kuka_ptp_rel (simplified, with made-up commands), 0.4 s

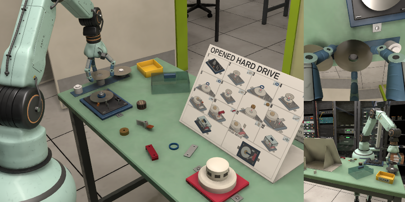R joints -18 29 92 -4 50 -100, 490 163 53, 0 0 -100, -50 87 0, 86, tips 0 -54 147, 43 24 147, -43 25 147. Torso joints 227. Base. Camera -558 -813 748, 71 48 -51, 53 -85 -6

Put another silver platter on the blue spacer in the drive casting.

PTP_REL {A1 -0.04, A2 -0.31, A3 -0.08, A4 0.01, A5 0.40, A6 0.01}
GRIP(71.2)
